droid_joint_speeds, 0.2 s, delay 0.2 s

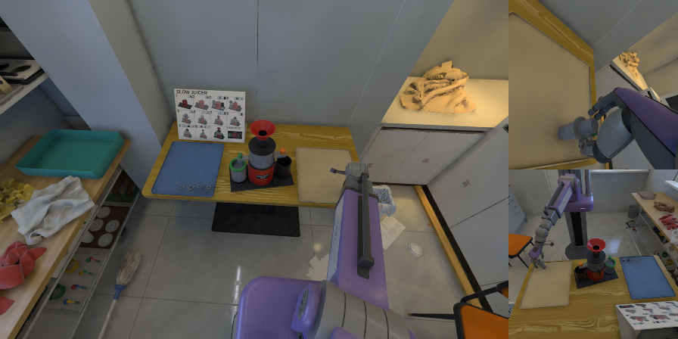R joints 19 73 62 -21 -40 18, 630 -236 837, -9 -15 -98, 89 -46 -1, 42, tips 15 19 122, 24 76 123, 6 76 123, -8 31 78, -18 33 70. Torso joints 694. Base. Head 5 52. Camera 31 177 1667, 61 5 -79, 9 -100 0

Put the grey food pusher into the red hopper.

[0.00, 0.00, 0.000, 0.00, 0.00, 0.00, 0.71, 0.000, 0.036, 0.000, 0.002, -0.044, -0.002, 0.000, -0.036, 0.000, 0.000, 0.000, 0.000, 0.000, 0.000, 0.000, 0.000, 0.000, 0.000, 0.00, 0.00, 0.00]
